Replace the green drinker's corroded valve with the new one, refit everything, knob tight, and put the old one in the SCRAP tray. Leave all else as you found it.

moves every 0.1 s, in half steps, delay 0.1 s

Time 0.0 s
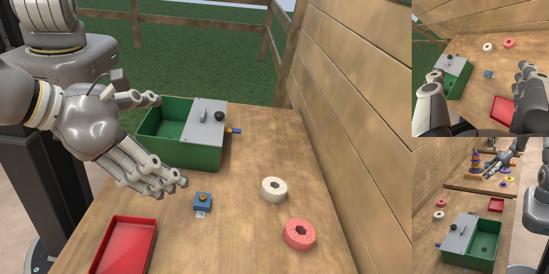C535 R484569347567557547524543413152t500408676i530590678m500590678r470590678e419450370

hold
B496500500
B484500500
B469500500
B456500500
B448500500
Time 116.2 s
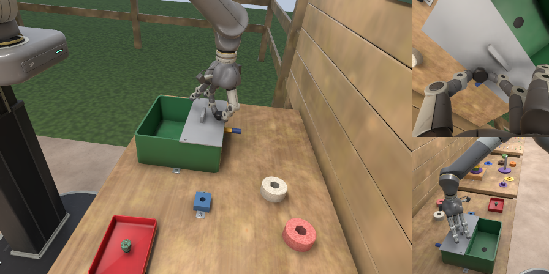C535 R519604438500600500441500581029t500472675i530619662m500525677r470619662e443477412

R501500499500534500500i500494505r500495504
R500498500500578500500t500518494i500493505m500473489r500496503
R500498500500602500500t500517494r500497502
R500500500500608500500i500496502m500474490
R500500500500608500500t500516494m500475490r500498501
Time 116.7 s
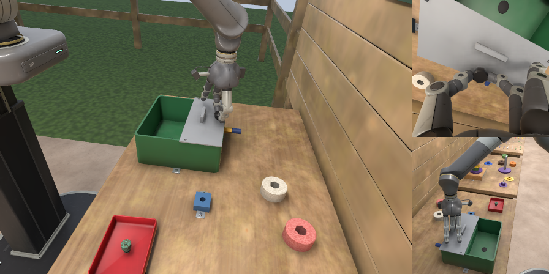C535 R519605438500600500486500599027t500474675i530609670m500524677r470610669e443476416

R500498500500608500500t500516495r500498501
R500498500500608500500m500475491r500497502
R500500500500608500500i500505497r500496502
R500500500500608500500
R500500500500610500500t500515495m500477491
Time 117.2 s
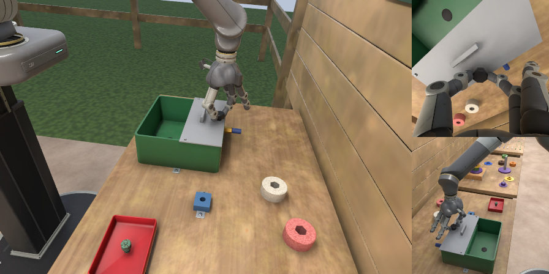C535 R519605438500600500579500562027t500473675i530603674m500524677r470606671e443474426

R500500500500612500500r500496502
R500500500500614500500t500514495m500478492r500495502
R500500500500614500500r500495502
R500500500500612500500m500479492r500496502
R501500501500612500500r500495502
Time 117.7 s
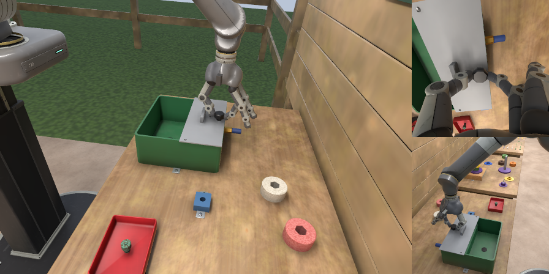C535 R519605438500600500591500459027t500473675i530608671m500524677r470599674e442473437

R501500501500612500500
R501500501500612500500r500497501
R501500501500614500500
R501500501500614500500
R501500501500612500500
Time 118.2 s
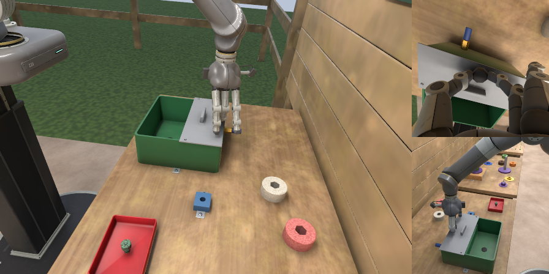C535 R519605438500600500506500400027t500473675i530608670m500524677r470594676e442475449

R501500501500612500500e498514538
R503500500500614500500
R503500500500614500500
R503500500500612500500
R501500499500612500500t500508498m500486496
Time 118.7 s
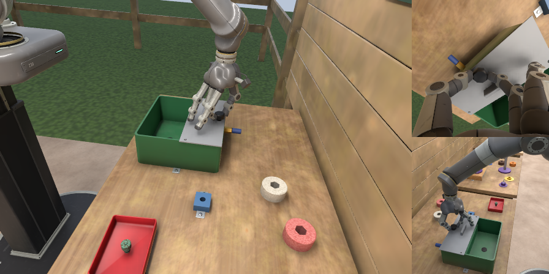C535 R519605438500600500414500449027t500473675i530608670m500524677r470594676e441480461

R501500499500612500500t500501500m500497500
R500500500499594499500t500499500m500501500
R500500500499550499500t500497500m500502500
R500502500500514500500t500496499m500502499
Rt500494500i500503498m500505500r500506497
